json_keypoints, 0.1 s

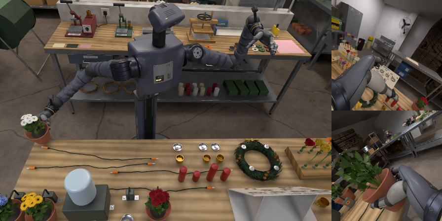R -25 -722 102, 95 -19 -25, -18 -98 7, 96, tips 29 -11 122, 20 104 125, 3 99 126, -14 94 122, -27 92 108. L 387 379 606, 48 -78 -40, -88 -44 -20, 96, tips 15 12 123, 21 -106 124, 4 -106 125, -13 -107 122, -28 -104 102. Base. Camera 993 -514 1114, -60 38 -71, 48 88 7
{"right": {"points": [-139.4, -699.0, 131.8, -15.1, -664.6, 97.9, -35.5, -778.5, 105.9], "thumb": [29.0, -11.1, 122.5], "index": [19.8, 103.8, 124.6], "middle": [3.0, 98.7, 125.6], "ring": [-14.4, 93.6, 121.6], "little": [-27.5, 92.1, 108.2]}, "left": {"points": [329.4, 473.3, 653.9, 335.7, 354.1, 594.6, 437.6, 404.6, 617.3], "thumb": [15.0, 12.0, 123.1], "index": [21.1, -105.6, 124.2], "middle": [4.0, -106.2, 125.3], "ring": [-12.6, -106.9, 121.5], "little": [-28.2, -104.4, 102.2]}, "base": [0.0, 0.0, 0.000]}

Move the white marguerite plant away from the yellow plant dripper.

{"right": {"points": [-146.9, -693.9, 125.4, -23.8, -666.0, 92.3, -41.7, -766.6, 99.5], "thumb": [27.0, 11.9, 125.5], "index": [20.1, 81.9, 128.5], "middle": [4.7, 79.9, 124.1], "ring": [-14.4, 88.6, 122.6], "little": [-28.3, 92.3, 108.0]}, "left": {"points": [329.5, 474.7, 653.3, 335.8, 355.4, 594.2, 437.7, 406.0, 616.8]}}
